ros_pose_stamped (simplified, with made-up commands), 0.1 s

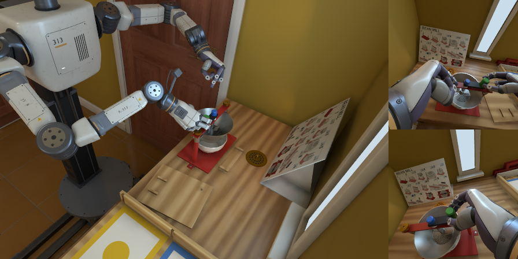R 633 141 1061, 26 72 -64, 94 -35 -2, 20, tips 15 29 124, 24 65 125, 7 64 125, -10 40 62, -21 40 56. L 573 282 1115, 28 -65 -71, -92 -38 -2, 0, tips 21 -44 80, 18 -48 125, 6 -44 74, -10 -40 66, -22 -39 60. Base. Camera 960 -500 1686, -36 63 -69, 83 55 8
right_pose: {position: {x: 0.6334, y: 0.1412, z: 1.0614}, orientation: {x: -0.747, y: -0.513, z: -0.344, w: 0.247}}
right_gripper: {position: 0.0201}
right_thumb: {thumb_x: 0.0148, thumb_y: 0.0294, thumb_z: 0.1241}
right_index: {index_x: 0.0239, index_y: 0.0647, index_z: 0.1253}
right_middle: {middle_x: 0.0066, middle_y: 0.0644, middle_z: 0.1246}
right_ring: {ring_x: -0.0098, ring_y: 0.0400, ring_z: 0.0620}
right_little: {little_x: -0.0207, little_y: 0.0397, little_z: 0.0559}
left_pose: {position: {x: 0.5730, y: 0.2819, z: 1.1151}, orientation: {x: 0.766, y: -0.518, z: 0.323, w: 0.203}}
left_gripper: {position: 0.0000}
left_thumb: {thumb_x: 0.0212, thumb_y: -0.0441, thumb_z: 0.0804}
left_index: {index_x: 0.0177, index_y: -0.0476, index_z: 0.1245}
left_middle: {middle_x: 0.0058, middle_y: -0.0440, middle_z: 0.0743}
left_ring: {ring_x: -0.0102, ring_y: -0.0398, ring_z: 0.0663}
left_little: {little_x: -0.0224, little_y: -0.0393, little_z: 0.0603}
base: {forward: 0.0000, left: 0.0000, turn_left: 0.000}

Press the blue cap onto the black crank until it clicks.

right_gripper: {position: 0.0053}
right_thumb: {thumb_x: 0.0158, thumb_y: 0.0397, thumb_z: 0.1215}
right_index: {index_x: 0.0231, index_y: 0.0591, index_z: 0.1234}
right_middle: {middle_x: 0.0064, middle_y: 0.0602, middle_z: 0.1228}
right_ring: {ring_x: -0.0098, ring_y: 0.0400, ring_z: 0.0590}
right_little: {little_x: -0.0199, little_y: 0.0391, little_z: 0.0546}
left_pose: {position: {x: 0.5730, y: 0.2819, z: 1.1151}, orientation: {x: 0.765, y: -0.519, z: 0.323, w: 0.203}}
left_thumb: {thumb_x: 0.0212, thumb_y: -0.0443, thumb_z: 0.0804}
left_index: {index_x: 0.0172, index_y: -0.0475, index_z: 0.1243}
left_ring: {ring_x: -0.0102, ring_y: -0.0398, ring_z: 0.0662}
left_little: {little_x: -0.0223, little_y: -0.0393, little_z: 0.0602}
